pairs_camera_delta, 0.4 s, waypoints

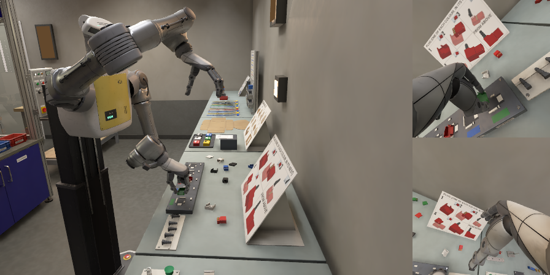R -9 -166 1008, 2 95 30, 95 7 -31, 104, tips 9 -10 133, 25 112 135, 7 113 135, -11 113 131. L -106 224 1150, 9 91 41, -99 5 10, 14, tips 15 -29 134, 16 -69 135, 7 -48 67, -12 -47 60. Base. Camera 1475, -3 -95 -30

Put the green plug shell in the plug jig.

R: position x=+0 y=+0 z=+0 rotation rx=-0.1 ry=+0.0 rz=+0.0 | L: position x=-4 y=+4 z=-1 rotation rx=+0.2 ry=+0.3 rz=+0.7 grip=-14 thumb thumb_x=+0 thumb_y=-15 thumb_z=-4 index index_x=+2 index_y=+14 index_z=-4 middle middle_x=+0 middle_y=+0 middle_z=+0 ring ring_x=+0 ring_y=+0 ring_z=+0 | base forward=+0 left=+0 turn_left=+0.0
